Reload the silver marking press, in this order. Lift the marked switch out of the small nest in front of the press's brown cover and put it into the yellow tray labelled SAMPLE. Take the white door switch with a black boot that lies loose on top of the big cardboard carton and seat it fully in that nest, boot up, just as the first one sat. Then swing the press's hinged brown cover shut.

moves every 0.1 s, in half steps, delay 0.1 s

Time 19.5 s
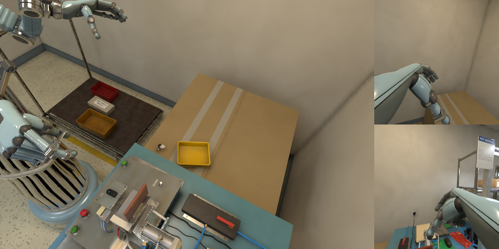C553 R446604312565575516560463429031t516546628i516618627m507569581r491563572l479561563e341619289 L440610444566565463442513419108t516477626i525345627m506345627r489344622l472344603e341635466

R519472502474474503500t500512500i500495500
R513474502474474503500t499512499i500496500
R509476502476474503500t499512499
R505478503476474503500t499501500r500500499
R503480505476474503500t499501500i500496500m500499497r500500497l501500497
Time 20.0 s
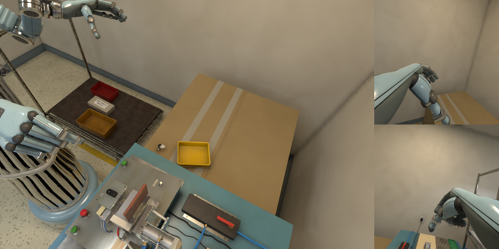C553 R449598312558580513576452456016t517559627i516614627m507570581r491563572l479561563e337606280 L440610444566565463442513420108t516477626i525345627m506345627r489344622l472344603e341635466

R501482506476476503500t499501500i500499500m500499500r500500499l501500500
R497482507474476503500t499504500i500498500m500499497r500500498l501500498
R495482507474474503500t499505499i500502500m500499500r500500501l501499502e475436476
R493484507476474505500e476438480
R493486507476474505500t499504499e476446484
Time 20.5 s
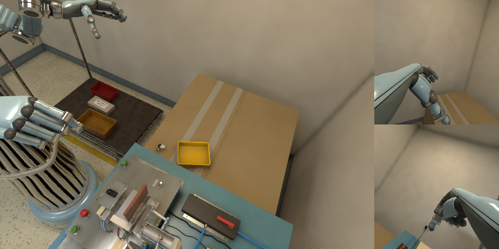C553 R448594314553584507584448484013t517562627i516613627m506570581r491562571l480560562e330591274 L440610444566565463442513420108t516477626i525345627m507345627r489344622l472344603e341635466

R491486508476474503500t499500500i500498500m501499499l500500499e479442488
R490486510476476503500t499502500i501500500m501499501l501500500
R490486510476476503500i501500500
R490486510474474503500t499502500i500501500
R489486508475474505500e489442496
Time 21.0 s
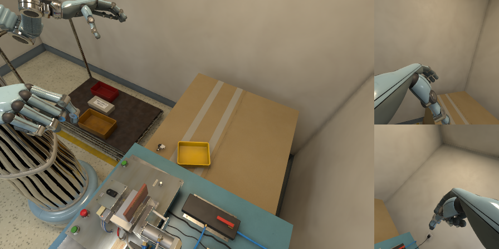C553 R446590316550587499585451518011t517564627i517613627m507569582r491562571l480560563e325574271 L440610444566565463442513419108t516477626i525345627m506345627r489344622l472344603e341635466

R489488508476476505500e490448500 Le500498502
R489488508476476503500e492446502
R490488510476474503500e495444503
R489486508476474505500t500500499m499500500e499456504
R489488508475476505500e505480503
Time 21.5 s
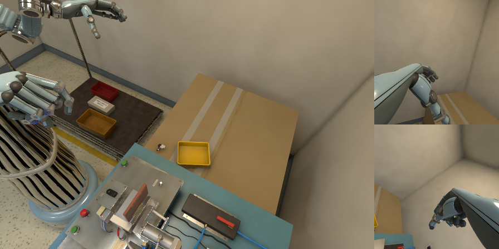C553 R443587318548587491579462548011t517564627i516613627m507569582r491562571l480560563e324560272 L439610445566565463442513419108t516477626i525345627m506345627r489344622l472344603e341635466

R489488508474476503500e506498501
R488488511474474503500e510506500
R488488511476474505500t499499500e512516498
R488486511476474505500m501499500e520522498
R488488511475472505500e526522499
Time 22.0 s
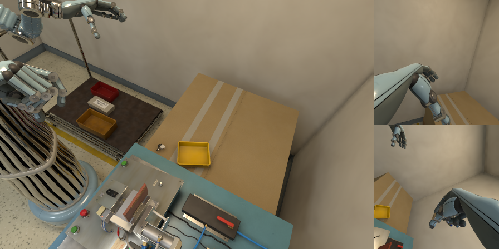C553 R440583320548586481566479572010t517565627i516613627m506569581r491562571l480560563e327562272 L439610444566565463442513419108t516477626i525345627m506345627r489344622l472344603e341635466

R488490511475474505500e529516500
R490490510476476503500t499500500e527512501
R489488508478478502500e525508501
R491490506484482503500e523506502
R495494503488488502500
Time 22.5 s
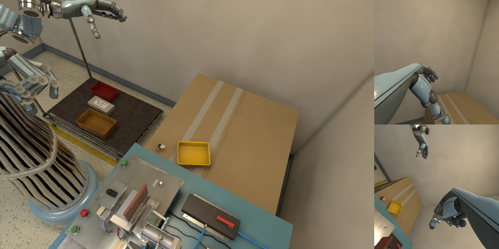C553 R437580322551582475547498588010t517565627i516613627m507569581r491562571l480560563e334566272 L440610444566565463442513419108t516477626i525345627m507345627r489344622l472344603e341635466

R496498503m499500500
hold
hold
R500498500
R500500500 L500502500
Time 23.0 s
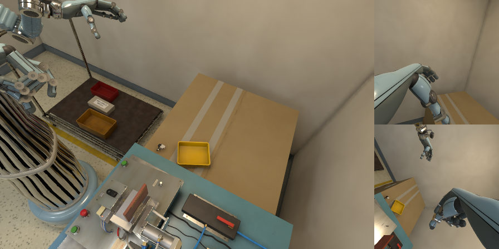C553 R437580322551582474546500589010t517565627i516613627m506569581r491562571l480560563e335565272 L439610444566565463442513419108t516477626i525345627m507345627r489344622l472344603e341635466

R500506500e506514501 L500506500e500510498
R500514500m501500500e510532500 L498514500e502516498
R500520500e510540500 L498520502e502522500
R500526502e510544500 L500526500e500526500
R498534502e511550502 L500532500e500534500
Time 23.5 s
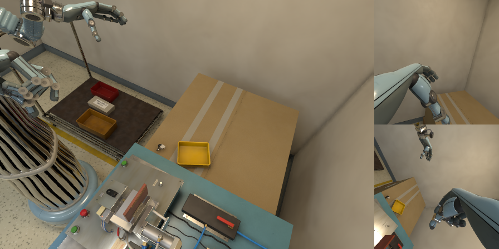C553 R437585322551582474546500589010t517565627i516613627m507569581r491562571l480560563e336574272 L439615444566565463442513419108t516477626i525345627m507345627r489344622l472344603e341639466

R498538500e511556502 L500538502e500540500
R498544500e509560502 L500544502e498544500
R500548500e509562502 L500550500e494544499
R500546500e507556503 L498548500e494542499
R498540502e506550501 L498540500e498540500
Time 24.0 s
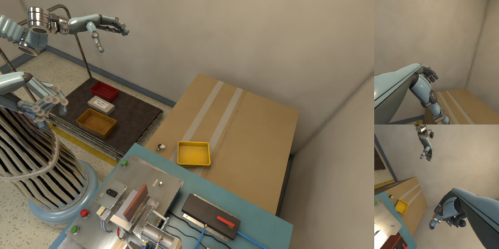C553 R437597321551582474546500589010t517565627i516613627m507569581r491562571l480560563e338590272 L440627444566565463442513419108t516477626i525345627m507345627r489344622l472344603e340651466

R498540502e507550503 L498540500e500540500
R500540500e507550503 L500540500e500540500
R500536500t500499500e507546503 L500538500e502538500
R500536500e507546503 L500536500e502538500
R498538500m499500500e506546501 L498536500e502538500
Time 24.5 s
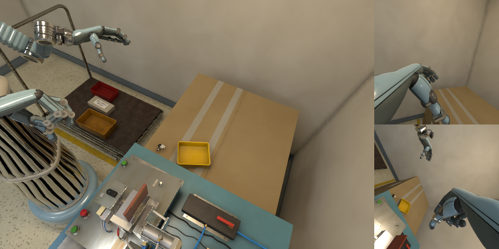C553 R437608322551582474546500589011t517564627i516613627m507569581r491562571l480560563e340603273 L440638444566565463442513419108t516477626i525345627m506345627r489344622l472344603e340662466

R498536500e506544501 L498536502e502540502
R498538502e509548502 L500540502e502542502
R500542502e509552502 L500544500e500544500
R500542500t500501500e507550503 L500542500e502542500
R500544500e507548503 L500542500e500542500
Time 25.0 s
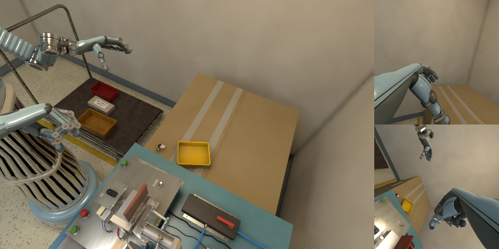C553 R437619322551582474546500589011t517564627i516613627m506569581r491562571l480560563e341617273 L440650444566565463442513419108t516477626i525345627m507345627r489344622l472344603e340673466

R498542500t499501500m501500500e507548503 L498542500e500542500
R498538500e507546503 L498540500e502542500
R500538500e509546502 L500538502e504542499
R500542500e509548502 L500542502e502542500
R500542500e509548502 L500542500e502542500
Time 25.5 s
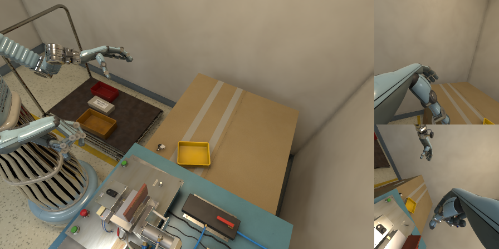C553 R437631322551582474546500589010t517565627i516613627m506569581r491562571l480560563e342631274 L440661445566565463442513419108t516477626i525345627m507345627r489344622l472344603e341685466

R498538502e509546502 L500540500e504542501
R498540502e509548502 L500542500e504544501
R500544500498500502500e509552502 L500544500e502546500
R500542500e509548502 L500542500e504544499
R500542500500500500500e507550503 L498540500e504544501
